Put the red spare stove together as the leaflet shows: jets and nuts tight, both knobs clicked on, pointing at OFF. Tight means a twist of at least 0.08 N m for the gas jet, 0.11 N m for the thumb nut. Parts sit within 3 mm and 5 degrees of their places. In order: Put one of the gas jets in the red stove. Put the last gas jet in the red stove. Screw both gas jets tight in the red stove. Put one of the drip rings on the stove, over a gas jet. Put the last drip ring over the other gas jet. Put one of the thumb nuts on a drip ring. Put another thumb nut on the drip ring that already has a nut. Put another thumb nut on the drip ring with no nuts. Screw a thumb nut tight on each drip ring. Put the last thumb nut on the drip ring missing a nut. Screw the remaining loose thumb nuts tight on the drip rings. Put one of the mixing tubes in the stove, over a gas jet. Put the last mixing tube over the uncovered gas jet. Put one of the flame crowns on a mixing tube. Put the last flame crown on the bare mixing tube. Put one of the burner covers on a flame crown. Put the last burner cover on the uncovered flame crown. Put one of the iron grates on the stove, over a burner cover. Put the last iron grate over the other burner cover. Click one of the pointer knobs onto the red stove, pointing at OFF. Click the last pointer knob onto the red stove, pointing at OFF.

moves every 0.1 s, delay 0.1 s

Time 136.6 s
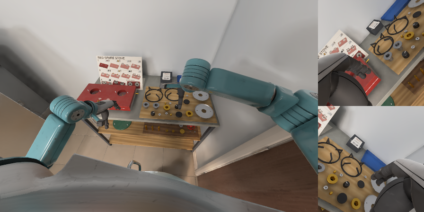C551 R525594338500600500523500597096t515488623i521606624m504606625e588556288 L440616325500600500477500403096t515512623i521394624m504394625e397602249 E513551

hold
B501502500
B503507501
B506515502
B509523504
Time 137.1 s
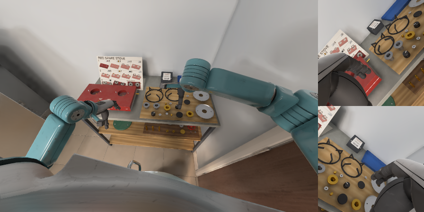C551 R525594338500600500523500597096t515488623i521606624m504606625e588556288 L440616325500600500477500403096t515512623i521394624m504394625e397602249 E513551

B512529505
B514536506
B516542506
B518547507
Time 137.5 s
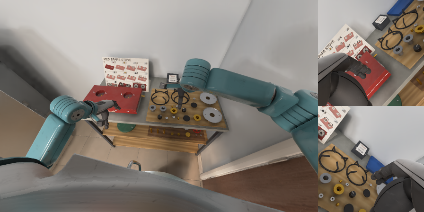C551 R525594338500600500523500597096t515488623i521606624m504606625e590556287 L440616325500600500477500403096t515512623i521394624m504394625e399602248 E513551

B521552508
B522556509
B523560510
B524562510
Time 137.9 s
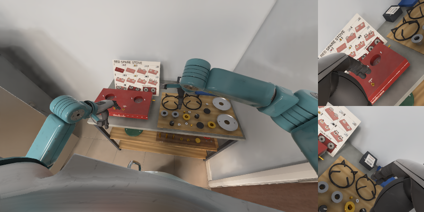C551 R525594338500600500523500597096t515488623i521606624m504606625e591556285 L440616325500600500477500403096t515512623i521394624m504394625e400602248 E513551

B525564510
B526565510
B526565510
B525564510
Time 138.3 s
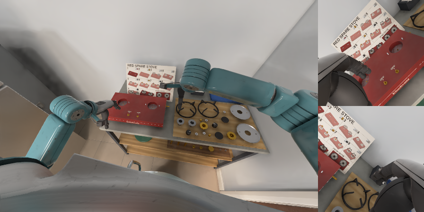C551 R525594338500600500523500597096t515488623i521606624m504606625e591556285 L440616325500600500477500403096t515512623i521394624m504394625e401602247 E513551

B524563510
B524561510
B523557509
B521553508
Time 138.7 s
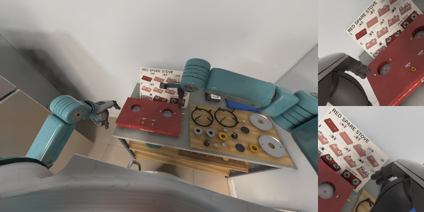C551 R525594338500600500523500597096t515488623i521606624m504606625e591556286 L440616325500600500477500403096t515512623i521394624m504394625e400602248 E513551

B519549508
B517544507
B515538506
B512531505
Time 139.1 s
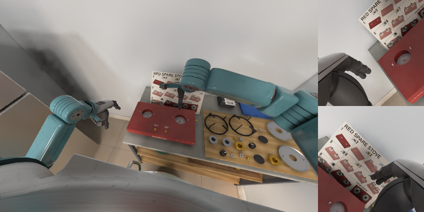C551 R525594338500600500523500597096t515488623i521606624m504606625e590556286 L440616325500600500477500403096t515512623i521394624m504394625e400602248 E513551

B510524504
B507517503
B504510501
hold
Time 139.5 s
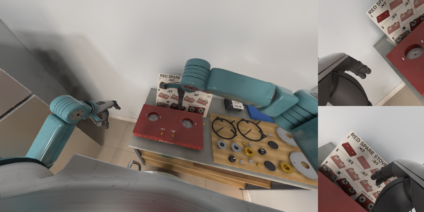C551 R525594338500600500523500597096t515488623i521606624m504606625e589556287 L440616325500600500477500403096t515512623i521394624m504394625e398602249 E513551

hold
hold
Rm500497500
Ri498500500m500480497
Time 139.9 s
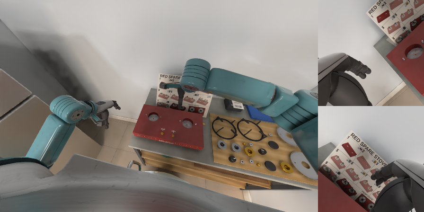C551 R525594338500600500523500597096t515488623i521606624m504606625e588556288 L440616325500600500477500403096t515512623i521394624m504394625e397602250 E513551

Ri496500500m500453483
Ri495500500m502445459
Rm502461455
Ri498500500m502485468
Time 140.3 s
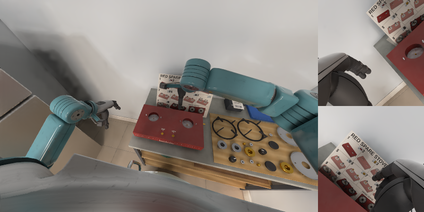C551 R525594338500600500523500597075t515488623i517605624m505551597e588556288 L440616325500600500477500403096t515512623i521394624m504394625e397602249 E513551

hold
Rm500499496
hold
Lm500503500
Li498500500m500520498
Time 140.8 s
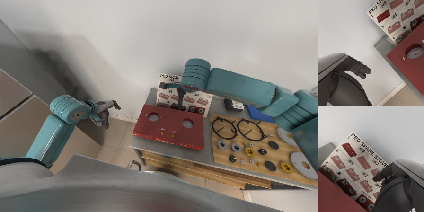C551 R525594338500600500523500597072t515488623i516605624m506543575e588556288 L440616325500600500477500403096t515512623i521394624m504394625e397602249 E513551

Li496500500m500547483
Li495500500m502555459
Lm502539454
Li498500500m502515468
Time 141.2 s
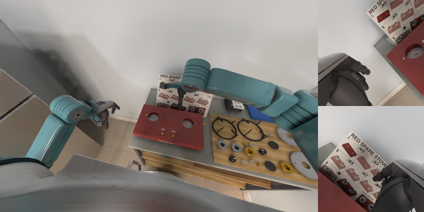C551 R525594338500600500523500597072t515488623i516605624m506543575e588556288 L440616325500600500477500403079t515512623i518394624m504441607e397602249 E513551

hold
Lm500501496
hold
Lm500500499
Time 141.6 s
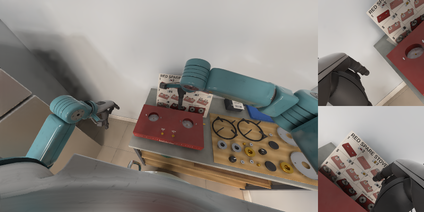C551 R525594338500600500523500597072t515488623i516605624m506543575e588556288 L440616325500600500477500403072t515512623i516395624m506457575e397602249 E513551

R499501499499500502500
R499503497497501504500e505499498
R498505494496502507500
R497507492494503510500e509498496
R496508489492503513500e512497495
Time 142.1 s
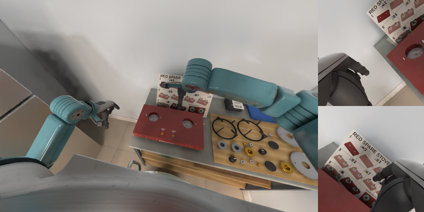C551 R524595336494600497524505597072t515488623i516605624m506543575e589556287 L440616325500600500477500403072t515512623i516394624m506456574e397602249 E513551

R495507487490505515500e514496494
R494506485488507518500e516497492
R493503482486509521500e518497490
R492500480484511524500e520497488
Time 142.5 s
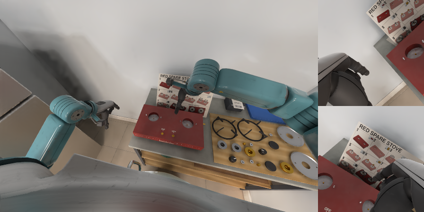C551 R521598330472595484528523593072t515488623i516606624m506543575e595555285 L440616325500600500477500403072t515512623i516394624m506456574e397602249 E513551

R492496479481514527500e522496486
R491491479479517529500e522496485
R491485481477520530500e523496483
R493477484474524532500e525495480
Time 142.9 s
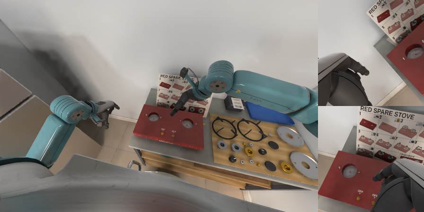C551 R516596321436571472530557577072t515488623i516606624m506543575e603553279 L440616325500600500477500403072t515512623i516394624m506456574e397602249 E513551

R496470489471527534500e524494479
R500464495469529535500e524493477
R505459502467532535500e523494475
R513456510465534536500e523495472
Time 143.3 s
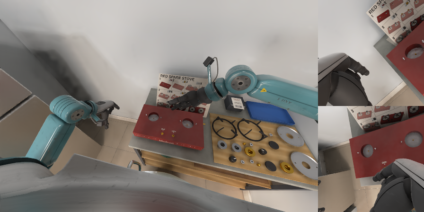C551 R513582317404522484515592536072t515488623i516606624m506543575e613551271 L440616325500600500477500403072t515512623i516394624m506456574e397602249 E513551

R522456518463536538500e522494471
R533458525462537539500e521494469
R544463530460538540500e519495468
R554469533460539540500e518495466
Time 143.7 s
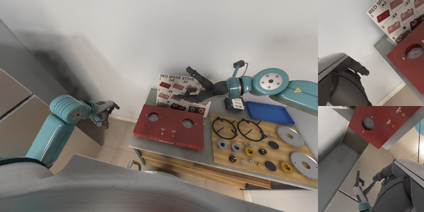C551 R522562326411474538468594488072t515488623i516606624m506543575e623548259 L440616325500600500477500403072t515512623i516394624m506456574e397602249 E513551

R564478531460539541500e516495465
R572488527461539542500
R577500521462539542500
R579509513463539542500
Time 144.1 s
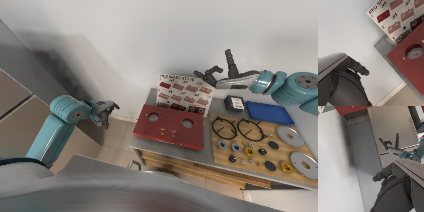C551 R550552341467476591413545481072t515488623i516606624m506543575e629545244 L440616325500600500477500403072t515512623i516394624m506456574e397602249 E513551

R579518504465539542500
R576525494468538541500
R570531484470537539500
R563534474471536538500
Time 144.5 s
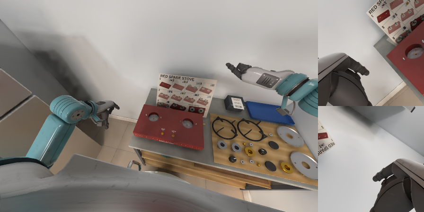C551 R585561343523524594405487527072t515488623i516606624m506543575e633543230 L440616325500600500477500403072t515512623i516394624m506456574e397602249 E513551

R554536467473535536500
R544536462475534533500
R535534459477532531500
R527531459479529528500
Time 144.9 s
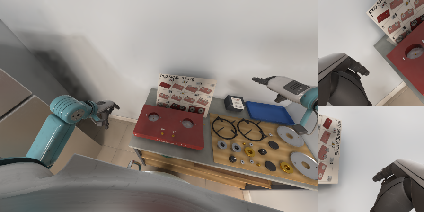C551 R609577329537573558446466577072t515488623i516606624m506543575e633541217 L440616325500600500477500403072t515512623i516394624m506456574e397602249 E513551

R520527459481527525500
R513523461483524522500
R508519464485521519500
R505515469487518515500
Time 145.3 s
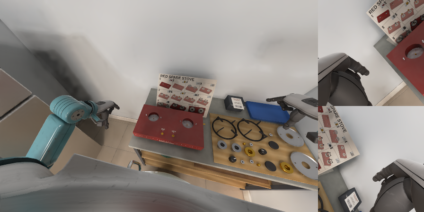C551 R618590310520595522493479598072t515488623i516606624m506543575e632540207 L440616325500600500477500403072t515512623i516394624m506456574e397602249 E513551

R502512474489515513500
R501509479491511510500
R500506485494508507500
R500503491496505504500
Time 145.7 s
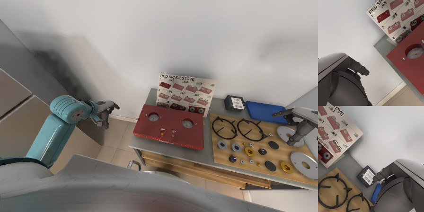C551 R618596298504600503518496598072t515488623i516606624m506543575e631540202 L440616325500600500477500403072t515512623i516394624m506456574e397602249 E513551

hold
R500501499
hold
R500500500
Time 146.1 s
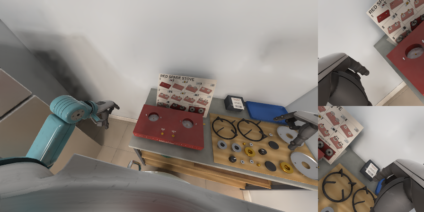C551 R618597295500600500522500598072t515488623i516606624m506543575e631539201 L440616325500600500477500403072t515512623i516394624m506456574e397602249 E513551

hold
hold
hold
R499500501
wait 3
R512501495t500504501i500496501 L496495511500499500500t500496501i500504501
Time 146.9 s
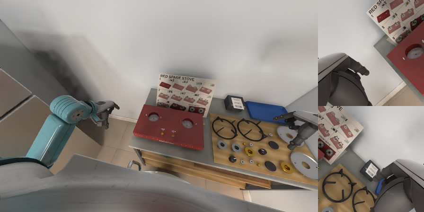C551 R618596295500600500522500598072t515488623i516606624m506543575e631540201 L440616325500600500477500403072t515512623i516394624m506456574e397602249 E513551

R525502489t500510501i500491501 L492488523500498500500t500490501i500509501
R537503483t500511501i500489501 L488481534500497500500t500489501i500511501
R543502480t500513500i500487500e493501477 L486477540500496500500t500487500i500513500
R547501479t500512500i500487500e492502480 L484474542500495500500t500488500i500513500
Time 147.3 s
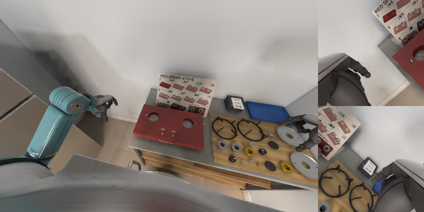C551 R627597291500600500522500598058t515497624i516596625m506543575e629539196 L437612333500600500480500402058t515503624i516404625m506456574e397601259 E513551

R546500479t500512500i500487500 L483473541500495500500t500488500i500513500
R538500482t500514500i500487500 L483472540501495500500t500486500i500513500
R528499487t500512500i500488500 L482471540501495500500t500488500i500512500
R515500494t500510500i500488500 L481471539500495500500t500490500i500512500
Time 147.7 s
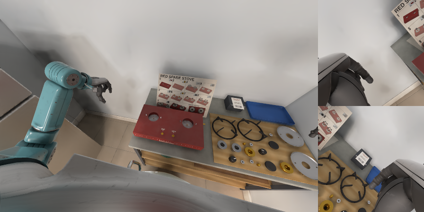C551 R645597283500600500522500598035t515512624i516580625m506543575e627539189 L430600351500600500486500401035t515488624i516420625m506456574e397594277 E513551

R505500498t500509500i500490500 L479470538500495500500t500491500i500511500
R500500500500500500500t500509500i500496500 L479469536501495500500t500491500i500504500
Rt500499500 L478468535501495500500t500491500i499504500
Rt501509498i501489498m500500498 L477468534501494500500t500497499i500505499
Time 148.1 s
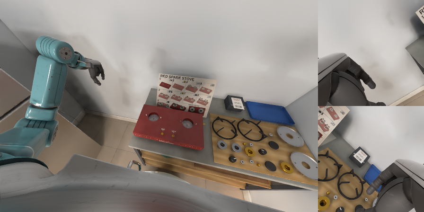C551 R649597281500600500522500598017t515524624i516568625m506543575e626539188 L422588366500600499494499400017t515476624i516433625m506456574e397584291 E513551

Rt500501500i499498500m500501500 L476469534501494501500t501486496i502519495m500500498
Rt500510498i500492498m500500499 L474469533501494501500t500499500i500501500m500500501
Rt502522493i503482493m500500497 L473471530501494500500t501487497i501510497m500500499
Rt499499501i499503501m500500501 L475478524501495500500t499505502i498492503m500500501
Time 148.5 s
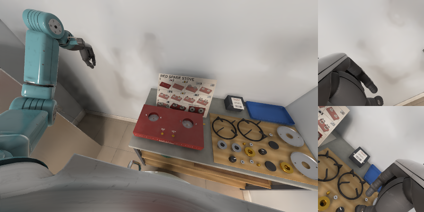C551 R649597281500600500522500598010t516528624i516563625m506544574e626539188 L412575381500600499502499400000t516466623i517444623m506456573e399571303 E513551

L481486518501496501500i499494502
Rt499488503m500500502 L489494510t499507502
hold
Ri500502500
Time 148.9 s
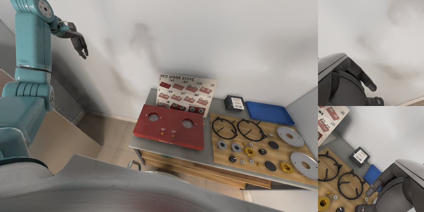C551 R649597281500600500522500598010t515529624i515564625m506544574e626539188 L404568389500600500508500400008t515470624i515437625m506456574e401563308 E513551

hold
L500500500
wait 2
L500500501
hold
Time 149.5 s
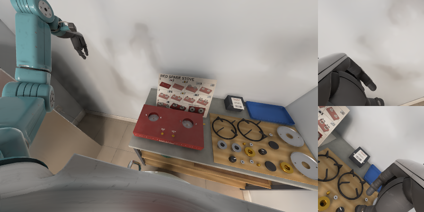C551 R649597281500600500522500598012t515528624i515566625m506543574e626539189 L404568389500600500508500400009t515470624i515437626m506456574e400563308 E513551

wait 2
R500501500 L500501500
R500504500e500500500 L500504500e501505501
R500509500e500502501 L500508500e501510501
R500513500e500506501 L500513500e501514501
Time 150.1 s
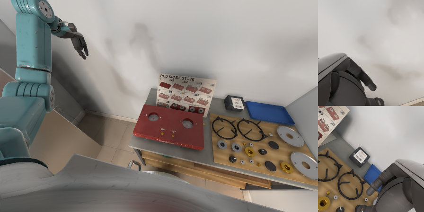C551 R649597281500600500522500598012t515528624i515566625m506543574e627538189 L404568389500600500508500400009t515470624i515437626m506456574e401563308 E513551

R500516500e500509502 L500517501e500517501
R500521500e500511502 L500522500e500522501
R500525500e500514503 L500525500e499525500
R500525501e500515503 L500525500e499525500
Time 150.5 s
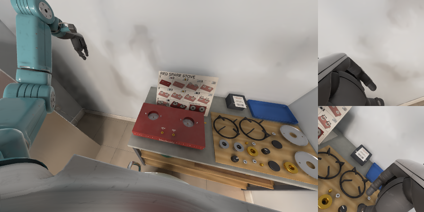C551 R648598280500600500522500598012t515528624i515566625m506543574e626535188 L403569388500600500508500400009t515470624i515437626m506456574e401564307 E513551

R500524500e500515503 L500524500e499524501
R500521500e500516502 L500521500e500523502
R500521500e500517502 L500521500e500522502
R500519500e500516502 L500519501e499520502
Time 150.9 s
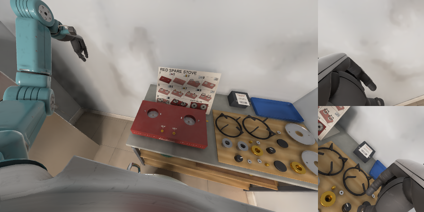C551 R648599279500600500522500598012t515528624i515566625m506543574e626532188 L403570387500600500508500400009t515470624i515437626m506456574e400565306 E513551

R500521500e499515502 L500521501e499521502
R500520500e499516502 L500520500e499522502
R500521500e499516502 L500522500e499523502
R500521500e499516502 L500521500e499522502
